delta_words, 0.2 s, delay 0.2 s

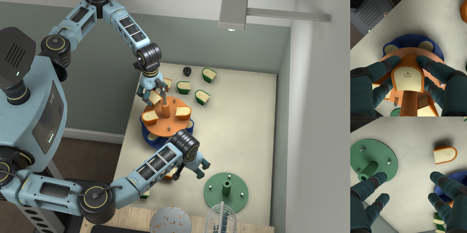R 5 1359 677, 9 99 15, -86 0 51, 60, tips 19 -38 131, 19 38 131, -19 39 131, -19 -39 131. L -139 1373 984, -3 100 -10, 73 9 68, 20, tips 19 17 129, 19 -19 130, -19 -26 131, -19 27 131. Base. Camera 1537, -3 84 54, 100 4 0

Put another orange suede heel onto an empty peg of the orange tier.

R right 0 close 1t500501500i500500500m500500500r500500500 L down 18 tipaway 0 close 15t499489496i501521491m501531487r501469487 B500500500
